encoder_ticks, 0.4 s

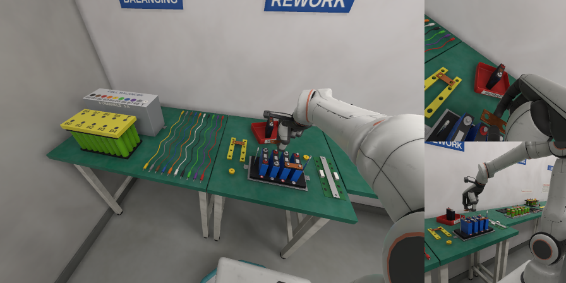R joints 1 -6 115 -13 42 -7, 591 12 138, -3 1 -100, 100 -5 -3, 6, tips 24 47 154, 25 85 157, 9 64 89, -14 61 80, -31 59 72. Torso joints 353. Base. Camera 22 175 626, 72 16 -67, 22 -98 0
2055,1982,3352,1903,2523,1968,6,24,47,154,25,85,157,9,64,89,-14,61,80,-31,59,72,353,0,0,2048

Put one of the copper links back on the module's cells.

2092,1990,3391,1946,2469,1926,0,26,53,152,27,78,154,9,64,89,-15,62,79,-31,59,72,353,0,0,2048
